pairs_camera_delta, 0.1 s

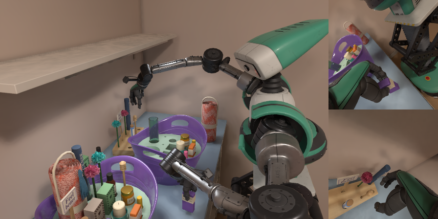R -149 -28 1321, 2 93 38, -52 -31 80, 48, tips 15 15 125, 24 78 126, 6 78 126, -10 40 66, -22 39 60. L 88 297 858, 3 93 37, -44 35 -83, 16, tips 15 -30 124, 24 -60 126, 6 -61 125, -10 -40 59, -21 -40 54. Base. Camera 684, -2 -93 -37

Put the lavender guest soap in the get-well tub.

R: position x=+0 y=+0 z=+0 grip=+1 thumb thumb_x=+0 thumb_y=+0 thumb_z=+0 index index_x=+0 index_y=+0 index_z=+0 middle middle_x=+0 middle_y=+0 middle_z=+0 little little_x=+0 little_y=+0 little_z=+0 | L: position x=+0 y=-3 z=-1 rotation rx=+0.0 ry=-0.5 rz=-0.2 grip=-15 thumb thumb_x=+1 thumb_y=-12 thumb_z=-3 index index_x=-1 index_y=+7 index_z=-2 middle middle_x=-1 middle_y=+5 middle_z=-2 ring ring_x=+0 ring_y=-1 ring_z=-2 little little_x=+0 little_y=-1 little_z=-1 | base forward=+0 left=+0 turn_left=+0.0
